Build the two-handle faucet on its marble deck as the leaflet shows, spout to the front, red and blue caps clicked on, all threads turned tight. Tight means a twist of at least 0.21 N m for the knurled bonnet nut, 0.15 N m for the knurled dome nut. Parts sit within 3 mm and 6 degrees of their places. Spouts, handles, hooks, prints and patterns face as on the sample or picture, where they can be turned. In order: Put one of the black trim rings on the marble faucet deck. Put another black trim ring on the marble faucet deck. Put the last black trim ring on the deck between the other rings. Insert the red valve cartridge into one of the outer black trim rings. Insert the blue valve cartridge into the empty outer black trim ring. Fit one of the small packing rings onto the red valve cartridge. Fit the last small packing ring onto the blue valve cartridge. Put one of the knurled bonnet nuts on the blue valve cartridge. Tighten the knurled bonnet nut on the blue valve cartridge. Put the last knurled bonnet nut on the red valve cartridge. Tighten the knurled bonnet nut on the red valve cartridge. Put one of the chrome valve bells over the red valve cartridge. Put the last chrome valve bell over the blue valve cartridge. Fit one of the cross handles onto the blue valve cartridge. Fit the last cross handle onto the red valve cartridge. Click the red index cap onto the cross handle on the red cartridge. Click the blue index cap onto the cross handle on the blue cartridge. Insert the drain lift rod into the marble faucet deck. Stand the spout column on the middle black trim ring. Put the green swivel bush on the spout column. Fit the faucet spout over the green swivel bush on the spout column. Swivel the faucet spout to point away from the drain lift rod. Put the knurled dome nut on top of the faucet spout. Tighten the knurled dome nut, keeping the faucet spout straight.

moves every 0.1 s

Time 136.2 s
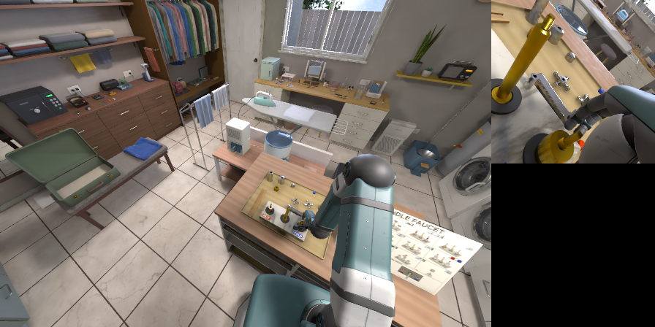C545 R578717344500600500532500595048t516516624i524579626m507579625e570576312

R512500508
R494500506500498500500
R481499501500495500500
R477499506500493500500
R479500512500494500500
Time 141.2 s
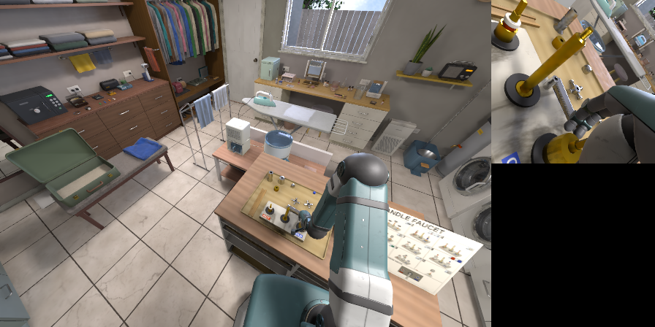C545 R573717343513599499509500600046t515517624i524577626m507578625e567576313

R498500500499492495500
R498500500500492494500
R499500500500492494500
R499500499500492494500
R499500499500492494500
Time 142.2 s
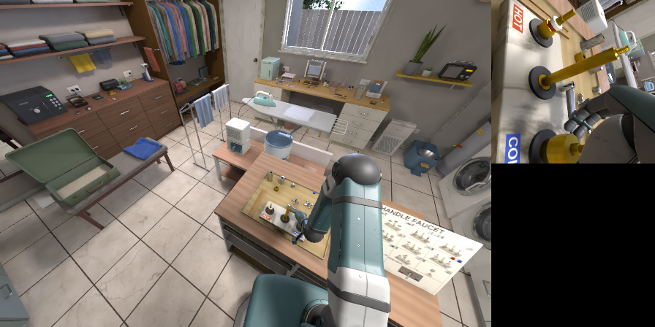C545 R573717343534594507480500598046t515516624i524577626m507578625e565578314

R499500499500499499500
R500500500
hold
Rt500506500i500495500m500495500
hold
Ri500494500
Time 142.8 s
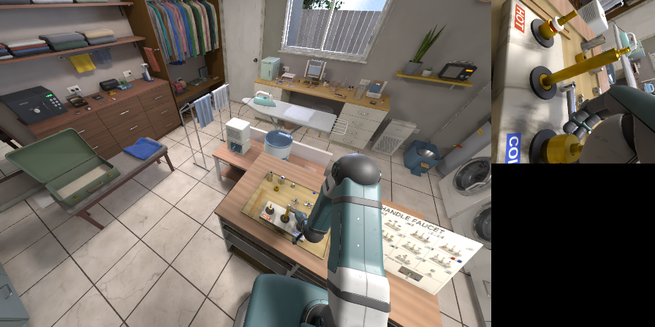C545 R573717343534594507480500598037t515521624i524573626m507574625e565578314

Rt500505500i500494500m500495500
Rt500504500i500494500
Rt500501500i500494500m500495500
Rt500499500i500497500m500495500
Ri500499499
Rt500502499i500497499m499500500
Rt501512498i499493499m500497499
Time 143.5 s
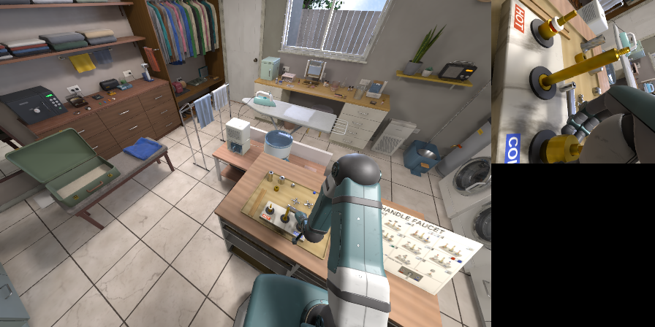C545 R573717343534594507480500598029t515523624i524567626m506568625e565578314

Rt502521495i499489498m499493497
Rt502526493i498486496m500489496
hold
Rt502525492i498485495m500488495
hold
Rm499489496
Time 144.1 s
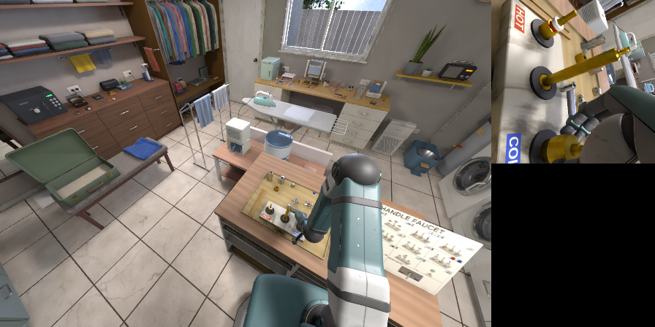C545 R573717343534594507480500598026t515525624i525565626m507567625e565578314

hold
hold
R501500500500501501500
R501500500499506505500
R502500501499511509500
R503499501499513510500
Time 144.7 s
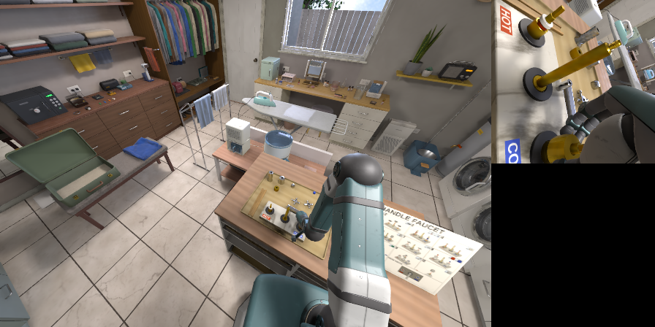C545 R573717343526596503491500600026t515525624i525565626m506567625e565577314

R502499500499513510500
R502500500500514510500
R503500500500514510500
R502500500501514510500
R502500500502514510500
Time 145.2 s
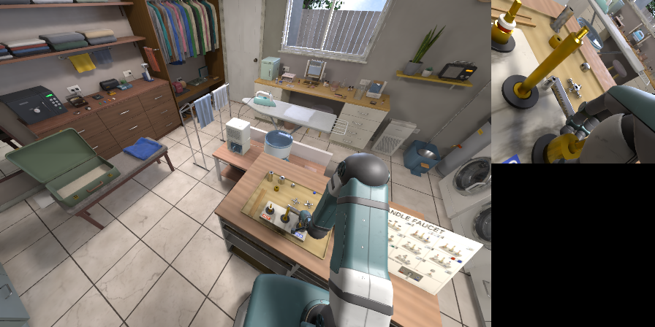C545 R573717343508600499517500599026t515525624i525565626m506567624e567576313

R502500499502514510500
R502500499502514509500
R501500499503514509500
R501500499504514509500
R501500499504514509500
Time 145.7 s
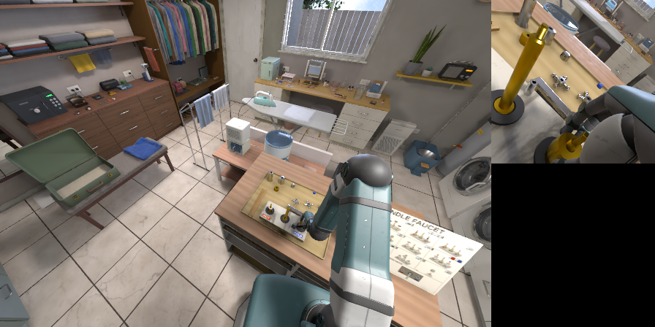C545 R573717343491599505543500591026t515525624i525565626m506566624e569577312

R501500499504514509500
R501500498505513509500
R501501498506513508500
R501501498506513509500
R500500498506512508500
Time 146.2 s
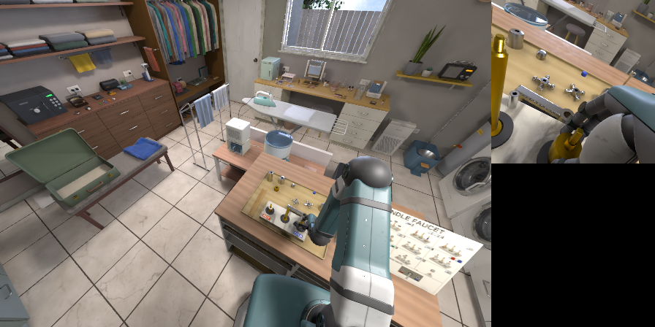C545 R574717343478596518564500577026t515525624i525565626m506566624e571579313

R500500498504508505500
hold
hold
R500500500
hold
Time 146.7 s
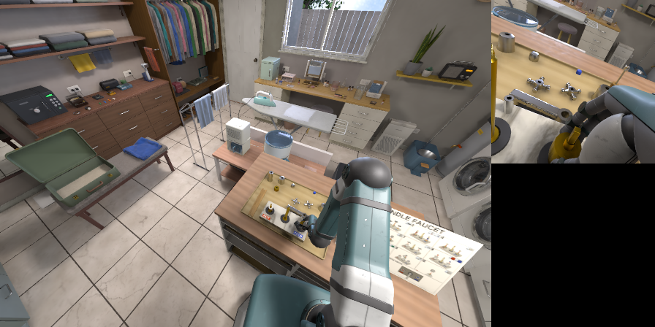C545 R574717343476595522567500574026t516525624i525565626m506566624e572580313

hold
hold
R499500499501500500500t501522494i497487497m500491498
R499500499501501501500t500509498i499495499m500496499
R499500499501502502500t500499500i500501500m500501500
R499500499502503502500t500497500i500503499m500502500
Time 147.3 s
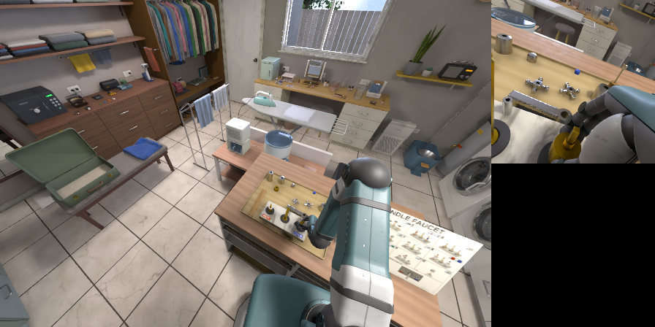C545 R574717343475594524569500572029t516523625i525567626m506568624e572581314

Rt500496500i500504499m500504500
Rt500491499i500512499m500511500
Rt499493500i499511500m500512500
Rt499496500i499507500m500506501
R500500501499499499500i499501500
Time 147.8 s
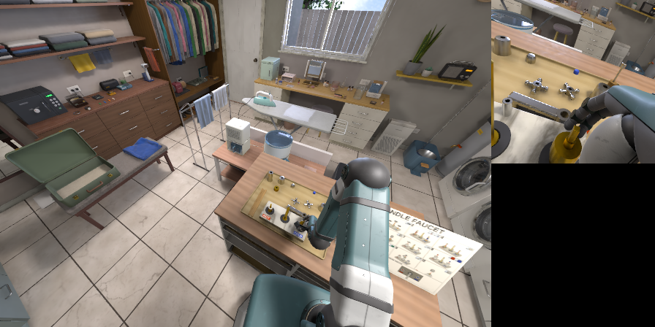C545 R574717343474593525570500572048t515515624i524578625m506579625e572581314

R499500501497494496500t500501500
R498499502494489493500
R498499502493487492500
R499499502493486491500
R499499501494486491500
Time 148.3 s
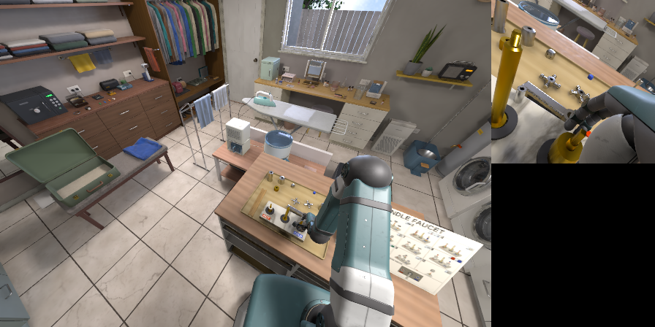C545 R573717343484598510552500585047t515516624i524578625m506578626e570578313

R499500501495486491500
R498500501496486491500
R498500501496486491500
R498500501496486491500
R498499501497485491500
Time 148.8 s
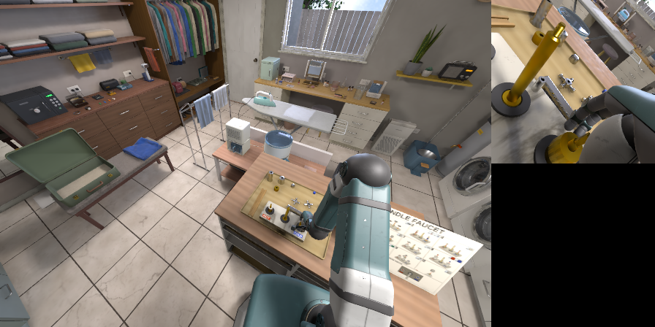C545 R573717343500600500528500596047t515516624i524578625m506578626e568576312

R498499501498485490500
R498500500498486490500
R498501500498486490500
R498501500499486490500
R498500500500486490500
